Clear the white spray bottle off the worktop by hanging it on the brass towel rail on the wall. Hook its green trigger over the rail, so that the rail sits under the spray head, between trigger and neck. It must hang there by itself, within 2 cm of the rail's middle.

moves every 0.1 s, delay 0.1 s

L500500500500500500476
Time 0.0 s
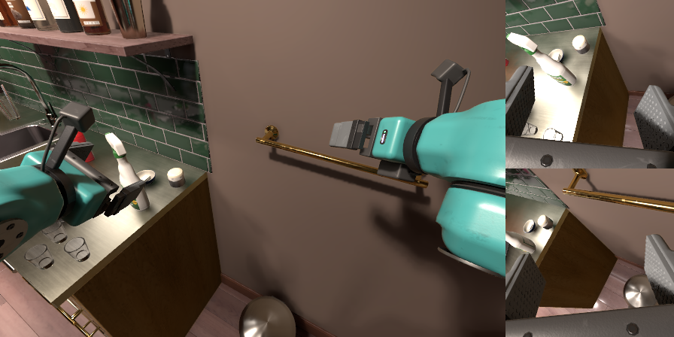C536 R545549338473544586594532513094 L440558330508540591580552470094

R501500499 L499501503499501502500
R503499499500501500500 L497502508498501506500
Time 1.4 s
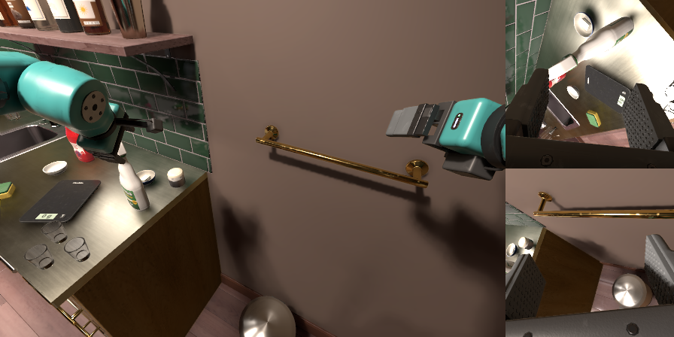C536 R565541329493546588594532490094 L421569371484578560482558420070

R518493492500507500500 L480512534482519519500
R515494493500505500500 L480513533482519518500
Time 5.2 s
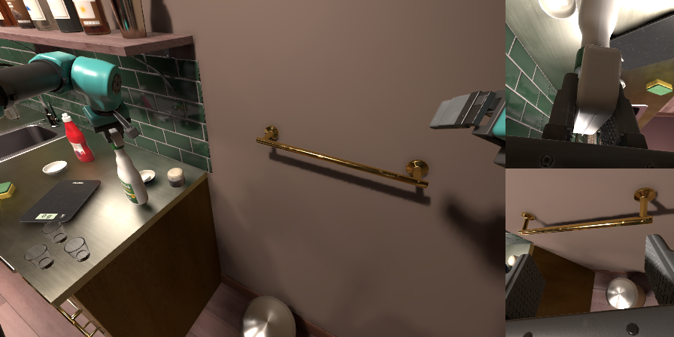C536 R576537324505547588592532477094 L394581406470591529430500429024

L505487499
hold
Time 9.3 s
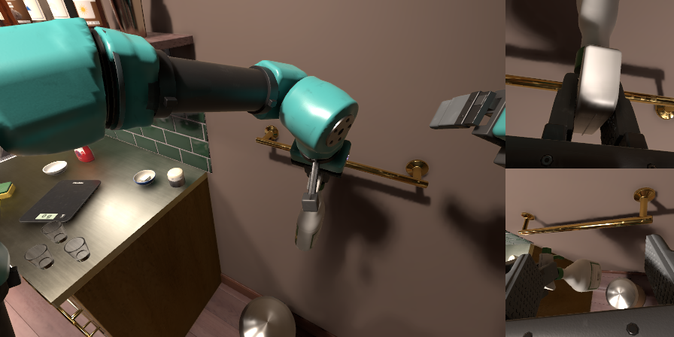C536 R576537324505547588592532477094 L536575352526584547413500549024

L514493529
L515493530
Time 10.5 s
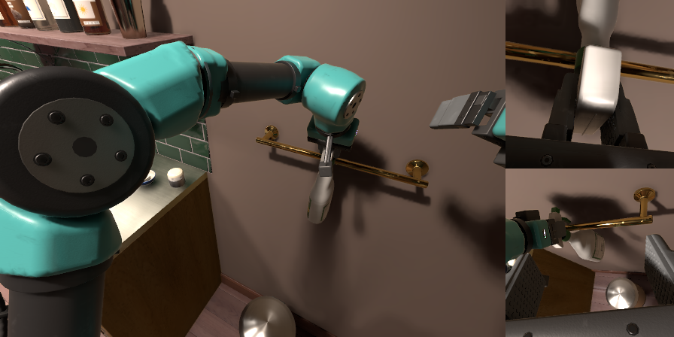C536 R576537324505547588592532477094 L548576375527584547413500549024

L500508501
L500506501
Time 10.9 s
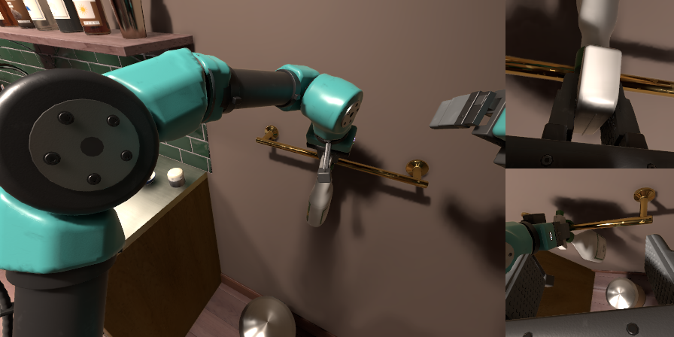C536 R576537324505547588592532477094 L548580375527584547413500549024

L500503500
hold
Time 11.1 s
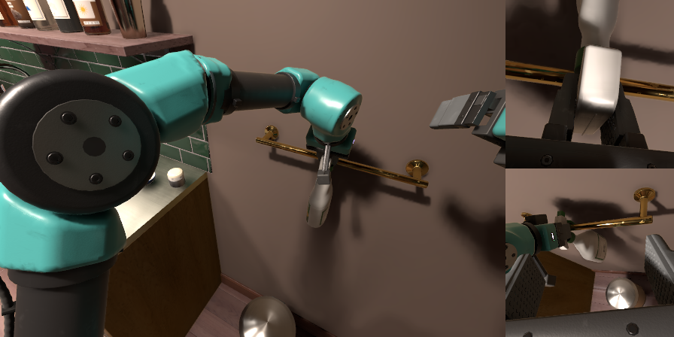C536 R576537324505547588592532477094 L548581376527584548413500549024

hold
L500500500
L500502500500500500510
hold
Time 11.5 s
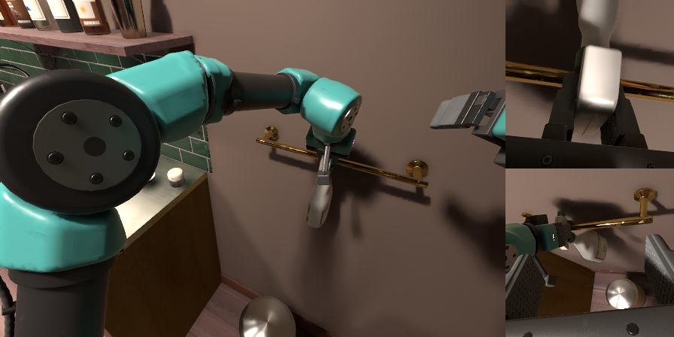C536 R576537324505547588592532477094 L548581376527584548413500549024

hold
L501501500
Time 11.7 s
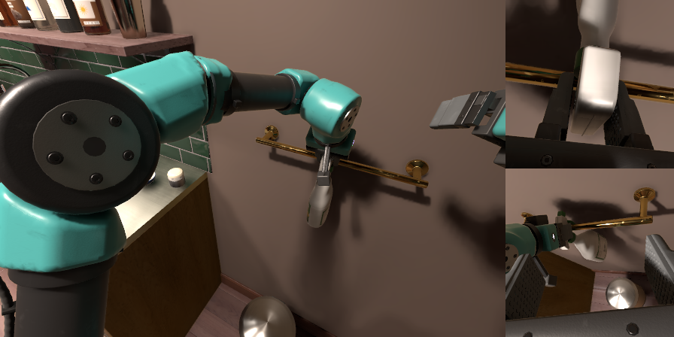C536 R576537324505547588592532477094 L548581376527584548413500549034

L500500500500500500536
L498495496
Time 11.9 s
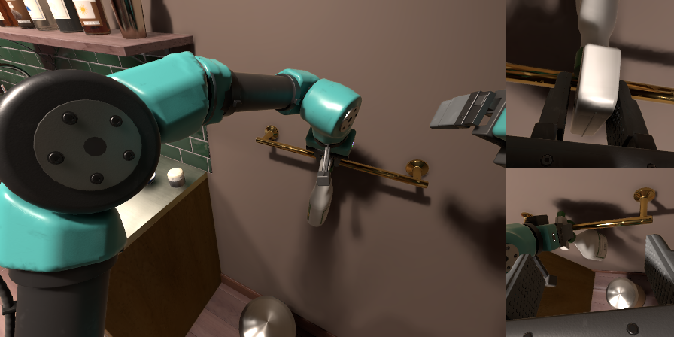C536 R576537324505547588592532477094 L548582376527584548413500549034

L495490491499500501500
L492484484
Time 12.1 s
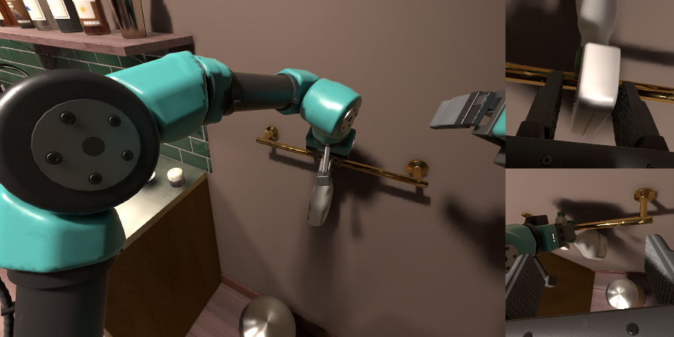C536 R576537324505547588592532477094 L548581375527584548413500549052

L487479478498500501500
L483477469496500502500
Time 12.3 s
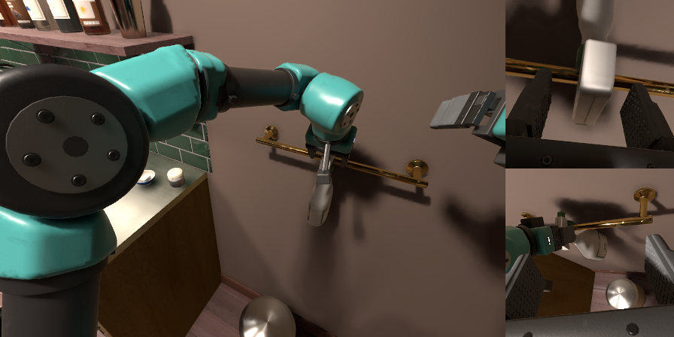C536 R576537324505547588592532477094 L546578372526584547413500549070

L480478463495500503500
L480480463495500503500
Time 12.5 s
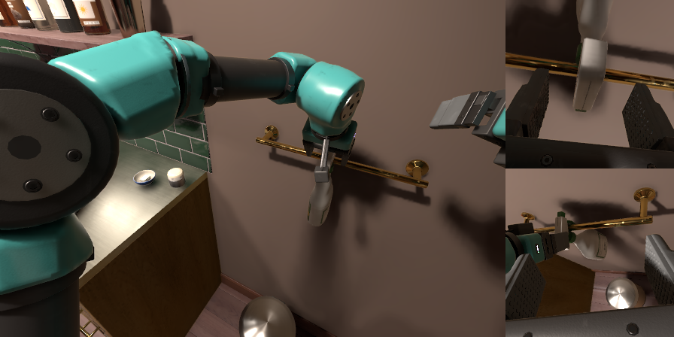C536 R576537324505547588592532477094 L542573365525586545413500549070

L481485468496500502500
L486489474497500502500
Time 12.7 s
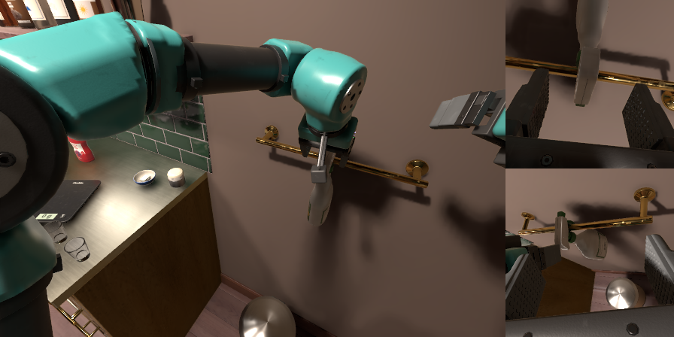C536 R576537324505547588592532477094 L538568357523588542413500549070

L491493484
L496497493
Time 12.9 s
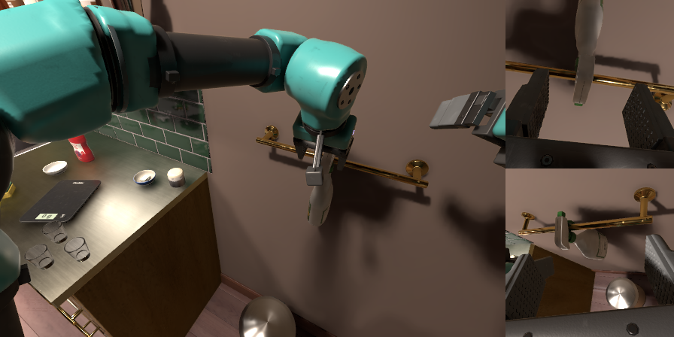C536 R576537324505547588592532477094 L534565351522589540413500549070

L498499498
hold
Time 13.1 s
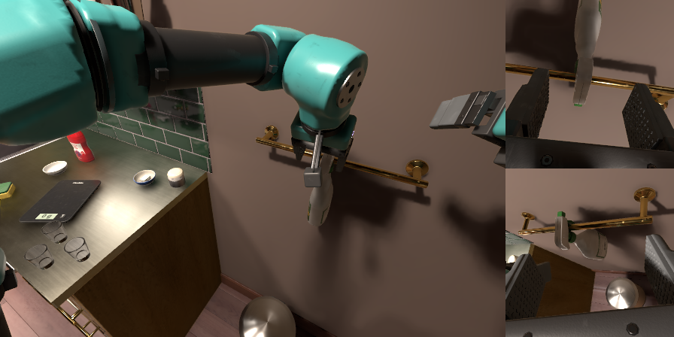C536 R576537324505547588592532477094 L533564349522589540413500549070

L500500500
hold
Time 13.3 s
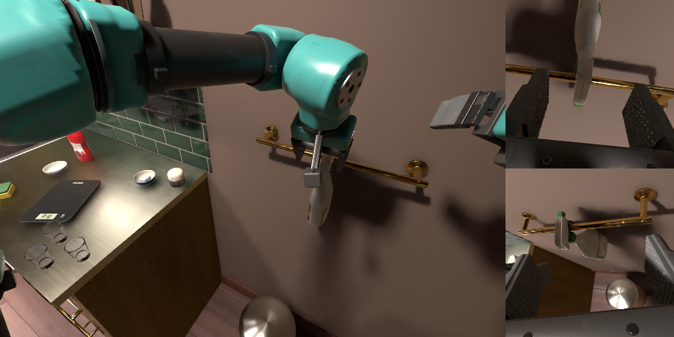C536 R576537324505547588592532477094 L533565349522589540413500549070

hold
hold
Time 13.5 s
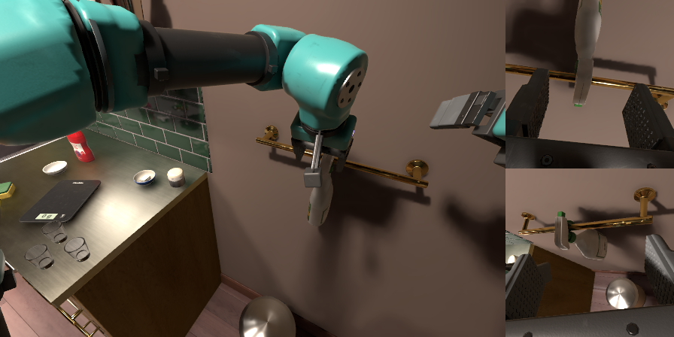C536 R576537324505547588592532477094 L533565349522589540413500549070

hold
hold
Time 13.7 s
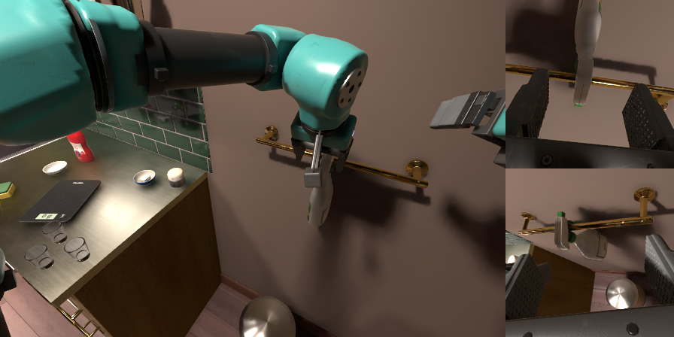C536 R576537324505547588592532477094 L533565349522589540413500549070

hold
hold
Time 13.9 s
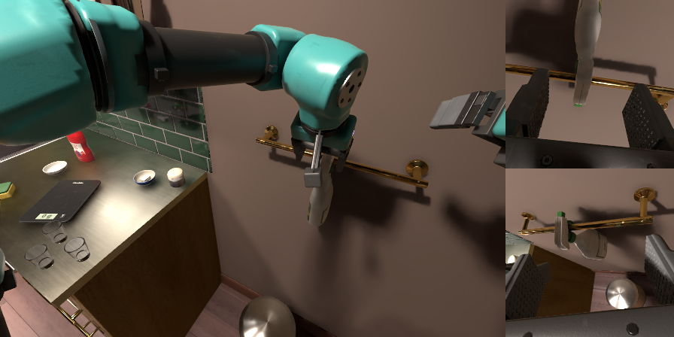C536 R576537324505547588592532477094 L533565349522589540413500549070

done
